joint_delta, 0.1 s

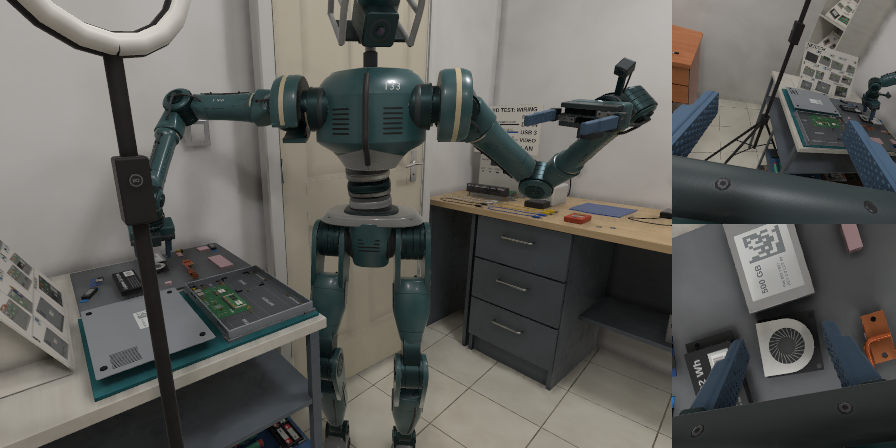R joints 28 96 -77 99 70 -64 -27, 174 -610 859, -34 -31 -89, -68 74 0, 66. L joints -21 44 61 117 132 -86 139, 307 372 1217, 51 -85 -15, -84 -53 11, 110. Torso joints 482. Base. Camera 1094 90 1234, -95 -17 -27, -17 99 -2

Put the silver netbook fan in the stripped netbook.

R498495498482511504498500 B500500500
